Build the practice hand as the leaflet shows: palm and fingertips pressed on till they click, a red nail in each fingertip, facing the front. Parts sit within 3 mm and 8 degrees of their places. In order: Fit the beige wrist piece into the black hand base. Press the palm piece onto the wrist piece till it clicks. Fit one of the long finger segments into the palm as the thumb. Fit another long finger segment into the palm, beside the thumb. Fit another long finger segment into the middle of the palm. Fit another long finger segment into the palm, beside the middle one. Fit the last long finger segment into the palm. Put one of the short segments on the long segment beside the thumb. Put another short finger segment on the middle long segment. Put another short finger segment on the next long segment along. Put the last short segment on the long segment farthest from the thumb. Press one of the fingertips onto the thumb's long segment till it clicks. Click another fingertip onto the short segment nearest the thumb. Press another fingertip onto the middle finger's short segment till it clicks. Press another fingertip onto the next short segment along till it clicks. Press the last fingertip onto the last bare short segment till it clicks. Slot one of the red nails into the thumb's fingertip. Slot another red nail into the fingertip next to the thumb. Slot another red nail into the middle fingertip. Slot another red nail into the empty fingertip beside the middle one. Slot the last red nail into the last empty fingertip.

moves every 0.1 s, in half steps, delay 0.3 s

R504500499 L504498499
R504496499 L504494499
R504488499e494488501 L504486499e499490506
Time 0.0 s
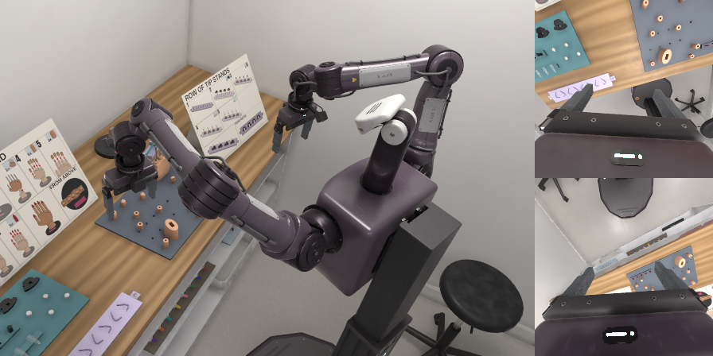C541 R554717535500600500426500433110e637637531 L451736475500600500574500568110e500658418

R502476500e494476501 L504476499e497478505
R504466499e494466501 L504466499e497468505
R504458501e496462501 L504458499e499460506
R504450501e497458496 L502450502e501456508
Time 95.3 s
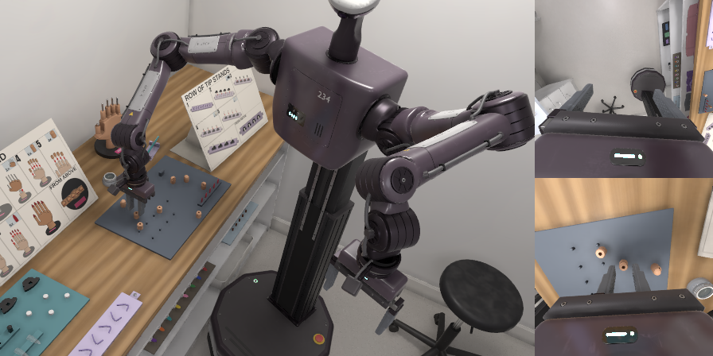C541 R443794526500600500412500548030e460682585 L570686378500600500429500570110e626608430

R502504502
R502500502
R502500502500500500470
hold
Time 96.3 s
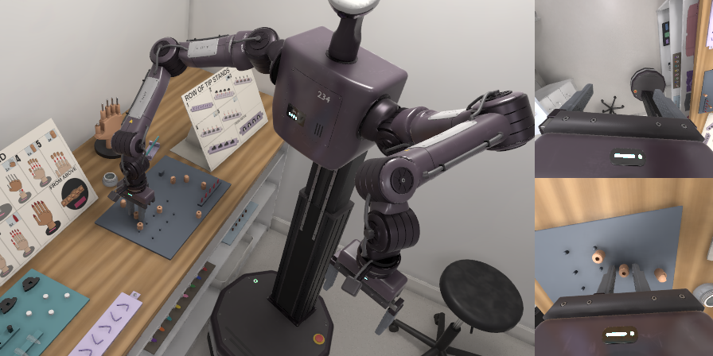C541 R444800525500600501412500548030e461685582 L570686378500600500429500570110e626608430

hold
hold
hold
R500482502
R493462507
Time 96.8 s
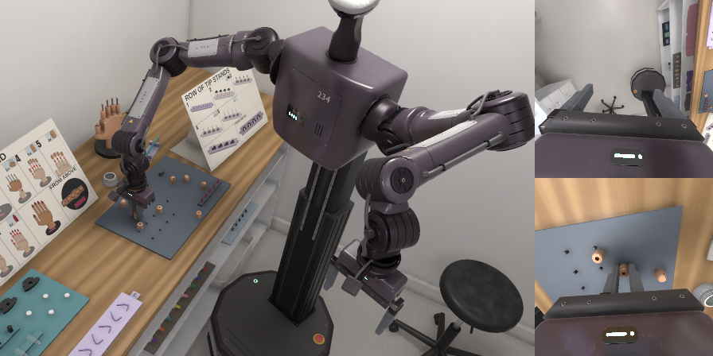C541 R444800525500600501412500548016e461685582 L570686378500600500429500570110e626608430

R476448525
R459438542
R444432559498500500500
R436430573
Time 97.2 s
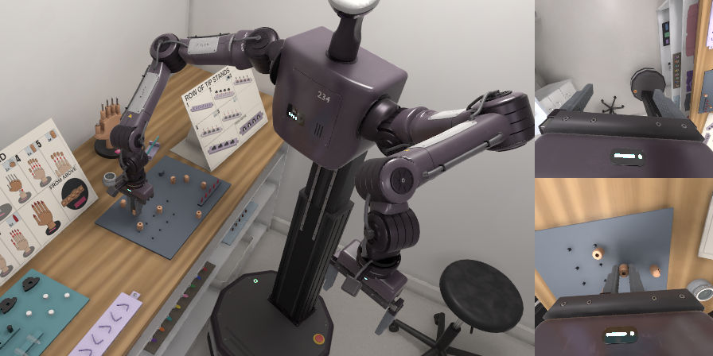C541 R443796526500600501412500548016e460683584 L570686378500600500429500570110e626608430

R434430580
R436432583
R441434586
R446434590
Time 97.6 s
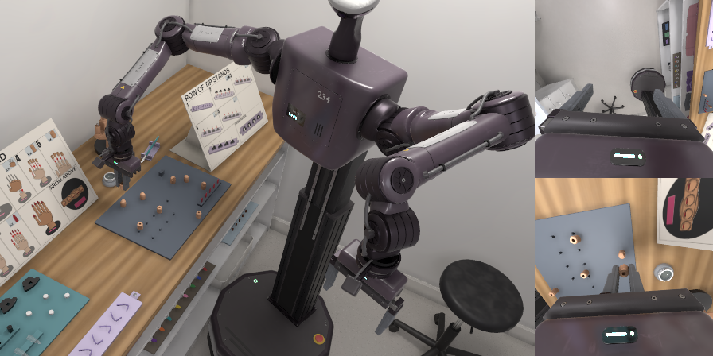C541 R429779540500600500412500548016e462674595 L570686378500600500429500570110e626608430

R450434593
R457436596
R462436599
R466436602
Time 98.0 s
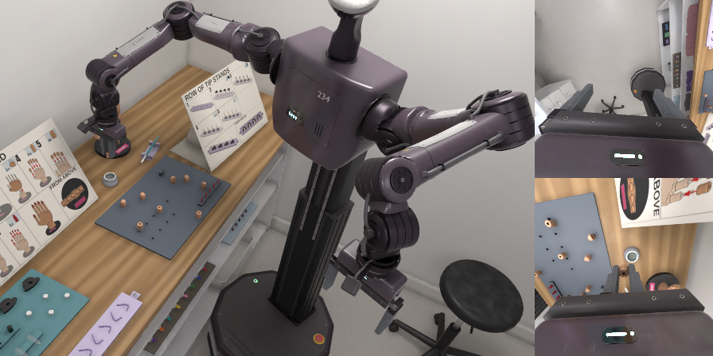C541 R415765560500600500412500548016e466666604 L570686378500600500429500570110e626608430

R473440603
R478446598
R484458587
R489472571
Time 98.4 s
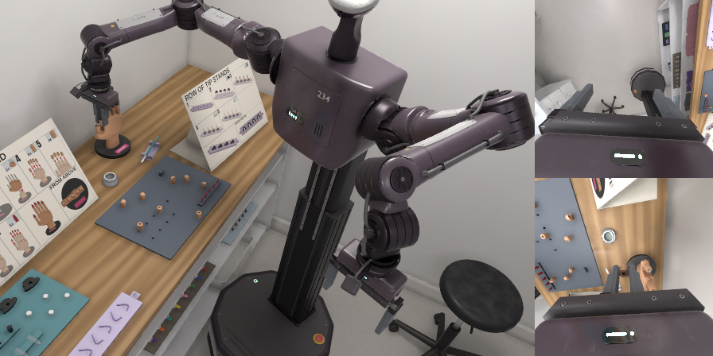C541 R407752580500600500412500548016e471660611 L570686378500600500429500570110e626608430

R495492548
R499506529
R501512514
R503512504
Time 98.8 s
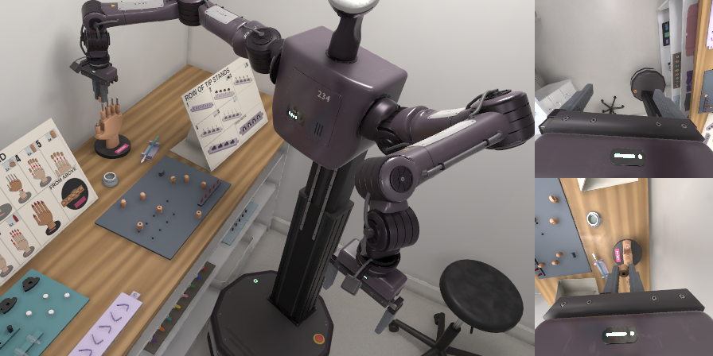C541 R402743601500600499412500548016e473658613 L570685379500600500429500570110e626608430

R504506499
hold
hold
hold
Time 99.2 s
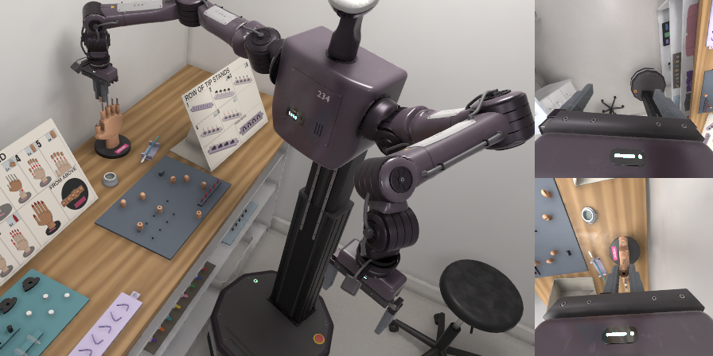C541 R402746603500600500412500548016e473659613 L570686378500600500429500570110e626608430

hold
R504498499
R506498499
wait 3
R502502502
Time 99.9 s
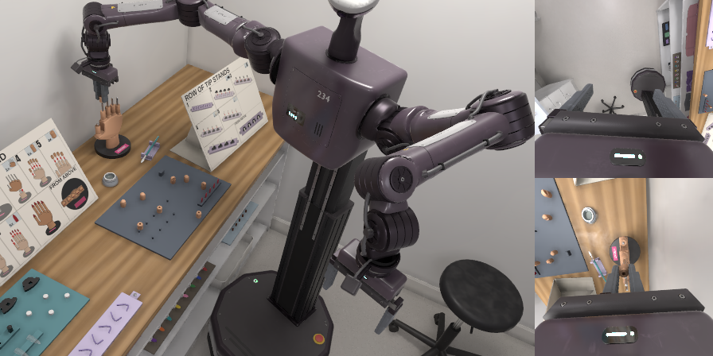C541 R402746603500600500412500548016e473659613 L570686378500600500429500570110e626608430

R500508502
R500508502
R502506500
R504506499
R504506499
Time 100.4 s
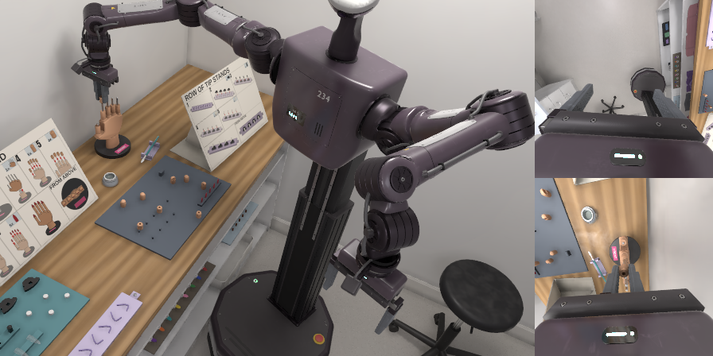C541 R402747603500600500412500548016e473659613 L570686378500600500429500570110e626608430

R504506499
R504506499
hold
hold
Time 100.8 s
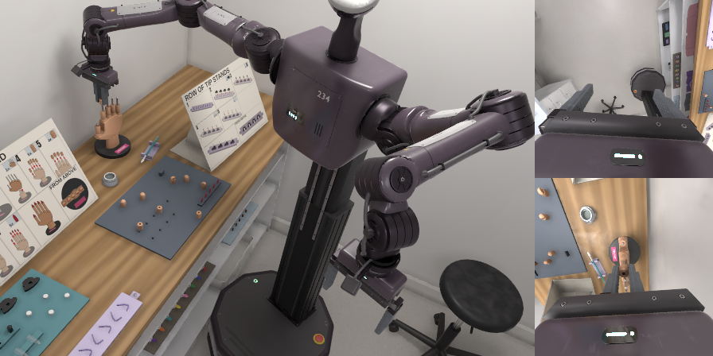C541 R402749603500600500412500548016e472659613 L570686378500600500429500570110e626608430

hold
R504506499
R504516499
R504520499
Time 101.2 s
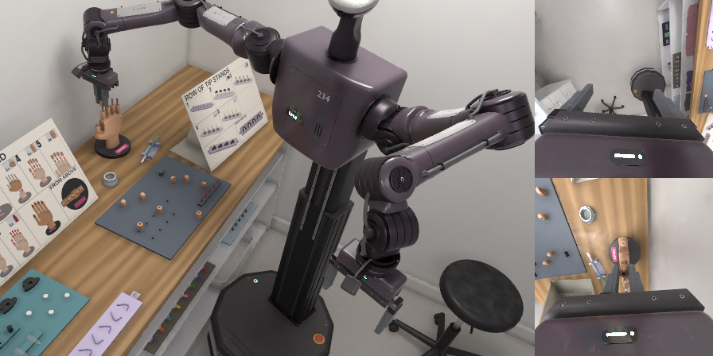C541 R402750603500600500412500548016e472659612 L570686378500600500429500570110e626608430

R502518500
R504514499
R504508499500500500514
hold
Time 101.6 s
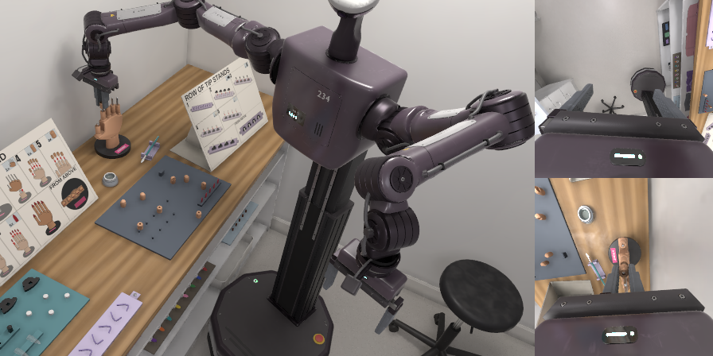C541 R402753603500600500412500548016e472660612 L570685379500600500429500570110e626608430

hold
hold
hold
hold
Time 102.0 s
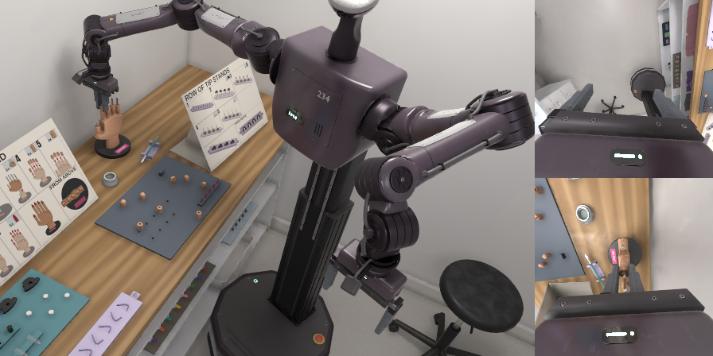C541 R402756603500600500412500548016e471661611 L570686378500600500429500570110e626608430

R504480501
R504462501
R507452497
R514454487
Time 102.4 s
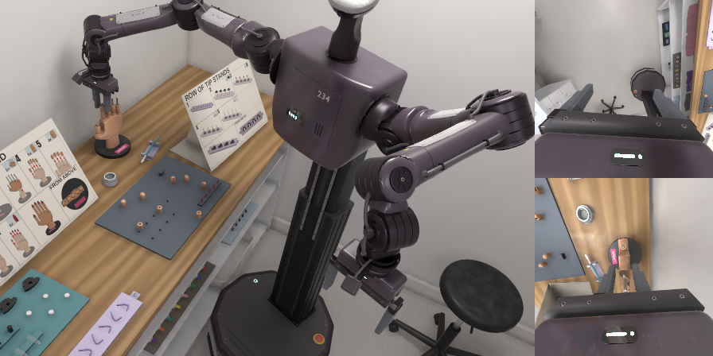C541 R402755603500600500412500548030e471661611 L570686378500600500429500570110e626608430

R529470468
R546492451
R560516432e520494519
R570532420e515500515
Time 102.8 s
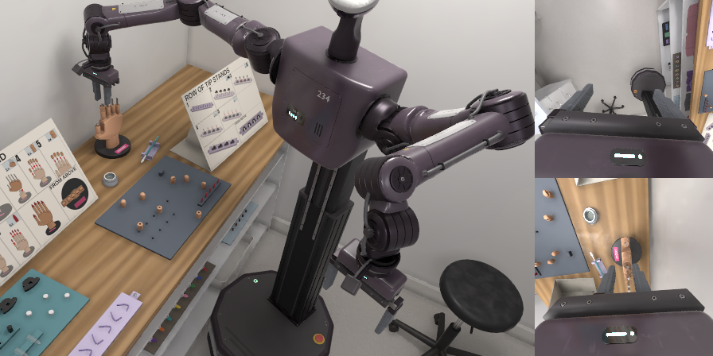C541 R404746601500600500412500548030e473658614 L570685379500600500429500570110e626608430

R576542415
R574546415
R576552417
R574552417
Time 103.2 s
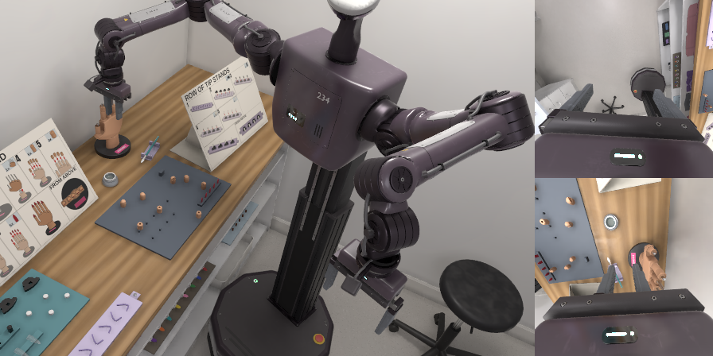C541 R417751585500600500412500548030e478656618 L570686378500600500429500570110e625609430

R574552417
R574552417
R572552417
R570554418e461536454
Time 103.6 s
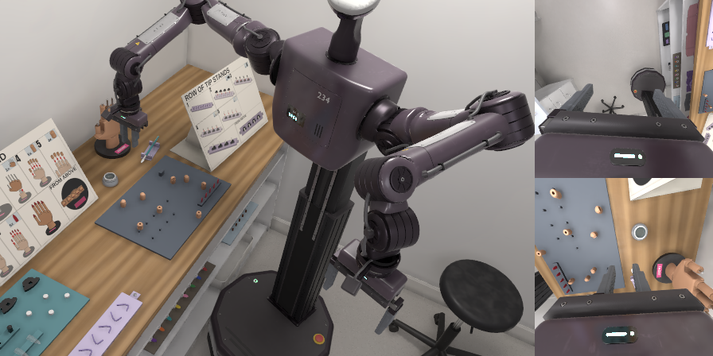C541 R433763566500600500412500548030e476657616 L570686378500600500429500570110e625609430

R569556422e459536445
R564554427e462538440
R554550441e472540446
R541544458e482538457
